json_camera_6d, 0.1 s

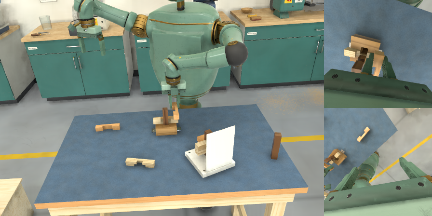R -326 -268 1312, 6 86 51, -88 -20 44, 110. L 60 -13 1321, 7 86 50, 100 -8 1, 23. Base. Camera 785, -6 -86 -51
{"right": {"position": [-0.326, -0.268, 1.312], "rotation": [-0.476, 0.476, -0.739, -0.877, -0.198, 0.437], "gripper": 0.110}, "left": {"position": [0.060, -0.013, 1.321], "rotation": [-0.047, -0.496, 0.867, 0.997, -0.080, 0.008], "gripper": 0.023}, "base": [0.000, 0.000, 0.000]}

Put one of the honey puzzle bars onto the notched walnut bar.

{"right": {"position": [-0.326, -0.268, 1.312], "rotation": [-0.476, 0.476, -0.740, -0.877, -0.197, 0.438], "gripper": 0.110}, "left": {"position": [0.047, -0.011, 1.334], "rotation": [-0.024, -0.501, 0.865, 0.998, -0.060, -0.007], "gripper": 0.000}, "base": [0.000, 0.000, 0.000]}
